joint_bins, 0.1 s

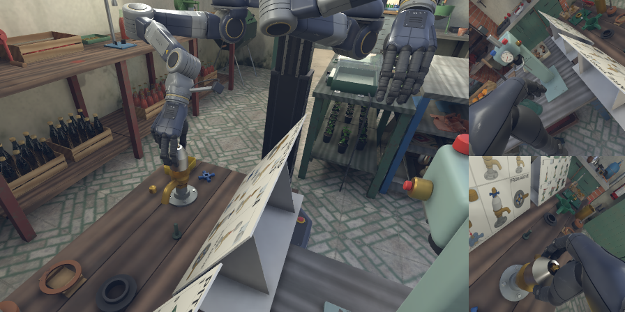R joints 43 92 -102 99 58 -55 60, 544 -139 146, 0 0 -100, 98 17 0, 45, tips 15 16 124, 24 76 126, 6 75 125, -10 43 56, -22 42 51. L joints -36 107 58 112 -81 -105 -74, 422 293 374, 0 0 -100, -100 0 0, 96, tips 15 12 123, 21 -106 124, 4 -106 125, -13 -107 122, -28 -104 102. Torso joints 593. Base. Camera 1022 224 546, -76 -32 -56, -41 91 4

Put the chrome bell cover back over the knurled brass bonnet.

128 126 127 127 125 129 129 80 128 128 128 128 128 128 128 128 128 128 128 128 128 128 128 128 128 128 128 128 128 128 255 128 128 128 128 128 128 128 128 128 128 128 128 128 128 128 128 128 128 128
